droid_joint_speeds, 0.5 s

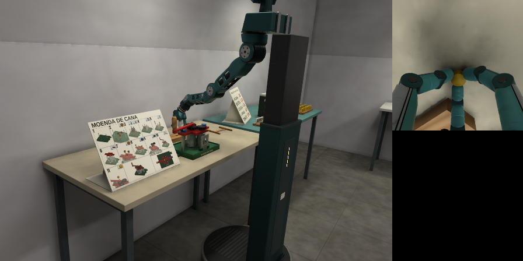R joints 10 42 34 27 -43 136, 641 -64 18, 0 0 -100, -94 -33 0, 17, tips 0 -16 152, 16 9 152, -14 8 152. Torso joints 739. Base. Camera -721 1325 576, 63 -73 -27, -75 -66 4

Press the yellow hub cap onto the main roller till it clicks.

[0.00, -0.05, 0.16, -0.05, -0.10, 0.07, 0.86, 0.000, 0.031, -0.025, -0.037, -0.022, -0.040, 0.037, -0.021, -0.037, 0.000, 0.000, 0.000, 0.000]
